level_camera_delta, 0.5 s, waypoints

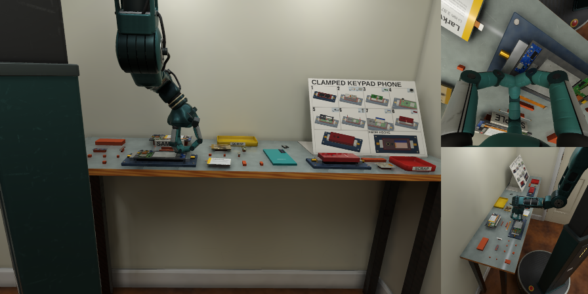R -113 273 874, 1 100 1, -100 1 -2, 0, tips 0 -6 134, 6 4 135, -6 4 135. Base. Camera 296, 1 28 96, 100 -3 0

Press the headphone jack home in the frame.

R490482516499492500528t500521481i472484467m528484467 B500500500
